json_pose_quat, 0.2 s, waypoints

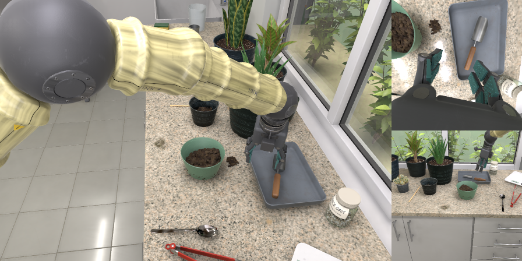R 696 -765 1005, 20 4 -98, 14 -99 -1, 70. Camera 75 -835 1603, 69 32 -65, 42 -91 0
{"arm": {"position": [0.696, -0.765, 1.005], "rotation": [0.011, -0.992, -0.069, -0.102], "gripper": 0.070}}

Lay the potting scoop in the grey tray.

{"arm": {"position": [0.695, -0.762, 1.007], "rotation": [0.010, -0.992, -0.069, -0.102]}}
